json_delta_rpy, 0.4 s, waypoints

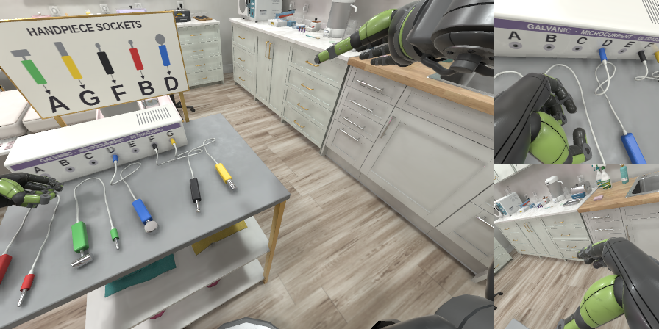R 443 -273 1217, 80 32 -50, 42 -90 9, 96, tips 15 -12 123, 21 106 124, 4 106 125, -13 107 122, -28 104 102. L 478 341 938, -3 -81 -59, -88 -25 40, 11, tips 18 -29 106, 18 -66 107, 6 -43 74, -10 -40 66, -21 -40 59. Base. Camera 100 -18 1306, 71 -17 -69, -23 -97 0

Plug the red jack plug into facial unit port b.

{"right": {"position": {"x": 0.1, "y": -0.1, "z": -0.1}, "rotation": {"roll": 0.0, "pitch": 0.0, "yaw": -0.1}}, "left": {"position": {"x": -64.1, "y": 24.6, "z": -10.4}, "rotation": {"roll": 6.7, "pitch": -11.0, "yaw": -34.4}, "grip": 0.12, "thumb": {"thumb_x": -0.7, "thumb_y": 0.9, "thumb_z": 0.9}, "index": {"index_x": -0.8, "index_y": -0.6, "index_z": 0.2}, "middle": {"middle_x": -0.2, "middle_y": -0.2, "middle_z": -0.3}, "ring": {"ring_x": -0.1, "ring_y": 0.1, "ring_z": 0.0}, "little": {"little_x": -0.6, "little_y": 0.0, "little_z": -0.6}}}
